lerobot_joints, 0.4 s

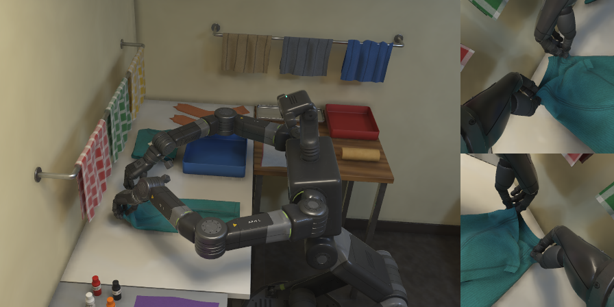R joints 99 27 -88 74 72 -51 20, 689 -78 61, 14 0 -99, 84 53 12, 0, tips 13 46 123, 21 45 124, 6 54 126, -13 47 122, -28 49 110. L joints 99 25 -88 73 71 -52 21, 687 62 61, 14 0 -99, -84 53 -11, 0, tips 16 -51 119, 24 -59 126, 4 -55 125, -12 -50 122, -28 -52 110. Torso joints 185. Base. Camera 304 1419 1246, 1 -84 -55, -100 -5 4
{"right_j1.pos": 99.1, "right_j2.pos": 26.8, "right_j3.pos": -88.1, "right_j4.pos": 73.7, "right_j5.pos": 71.7, "right_j6.pos": -50.8, "right_j7.pos": 19.9, "right_grip.pos": 0, "right_thumb_x.pos": 13.0, "right_thumb_y.pos": 46.2, "right_thumb_z.pos": 122.5, "right_index_x.pos": 21.0, "right_index_y.pos": 45.5, "right_index_z.pos": 123.8, "right_middle_x.pos": 6.1, "right_middle_y.pos": 54.0, "right_middle_z.pos": 126.1, "right_ring_x.pos": -12.5, "right_ring_y.pos": 47.1, "right_ring_z.pos": 121.6, "right_little_x.pos": -27.8, "right_little_y.pos": 49.1, "right_little_z.pos": 109.5, "left_j1.pos": 99.0, "left_j2.pos": 24.8, "left_j3.pos": -87.8, "left_j4.pos": 73.2, "left_j5.pos": 70.7, "left_j6.pos": -51.6, "left_j7.pos": 20.8, "left_grip.pos": 0, "left_thumb_x.pos": 15.8, "left_thumb_y.pos": -51.1, "left_thumb_z.pos": 118.9, "left_index_x.pos": 23.6, "left_index_y.pos": -58.7, "left_index_z.pos": 125.8, "left_middle_x.pos": 4.2, "left_middle_y.pos": -55.1, "left_middle_z.pos": 124.9, "left_ring_x.pos": -12.4, "left_ring_y.pos": -50.1, "left_ring_z.pos": 121.7, "left_little_x.pos": -27.8, "left_little_y.pos": -51.9, "left_little_z.pos": 109.6, "t1.pos": 184.8, "forward.pos": 0.0, "left.pos": 0.0, "turn_left.pos": 0.0}

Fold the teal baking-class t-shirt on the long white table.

{"right_j1.pos": 103.1, "right_j2.pos": 31.3, "right_j3.pos": -88.8, "right_j4.pos": 84.4, "right_j5.pos": 67.7, "right_j6.pos": -52.7, "right_j7.pos": 27.3, "right_grip.pos": 0, "right_thumb_x.pos": 21.1, "right_thumb_y.pos": 80.4, "right_thumb_z.pos": 101.3, "right_index_x.pos": 18.4, "right_index_y.pos": 28.2, "right_index_z.pos": 114.1, "right_middle_x.pos": 5.0, "right_middle_y.pos": 39.2, "right_middle_z.pos": 118.7, "right_ring_x.pos": -12.5, "right_ring_y.pos": 46.9, "right_ring_z.pos": 121.5, "right_little_x.pos": -27.7, "right_little_y.pos": 49.1, "right_little_z.pos": 109.5, "left_j1.pos": 102.2, "left_j2.pos": 29.1, "left_j3.pos": -87.4, "left_j4.pos": 83.8, "left_j5.pos": 66.0, "left_j6.pos": -54.0, "left_j7.pos": 28.2, "left_grip.pos": 0, "left_thumb_x.pos": 20.3, "left_thumb_y.pos": -74.9, "left_thumb_z.pos": 103.9, "left_index_x.pos": 19.1, "left_index_y.pos": -35.4, "left_index_z.pos": 115.4, "left_middle_x.pos": 4.9, "left_middle_y.pos": -44.4, "left_middle_z.pos": 119.7, "left_ring_x.pos": -12.4, "left_ring_y.pos": -50.0, "left_ring_z.pos": 121.7, "left_little_x.pos": -27.7, "left_little_y.pos": -51.8, "left_little_z.pos": 109.6, "t1.pos": 183.5, "forward.pos": 0.1, "left.pos": -0.1, "turn_left.pos": 0.0}
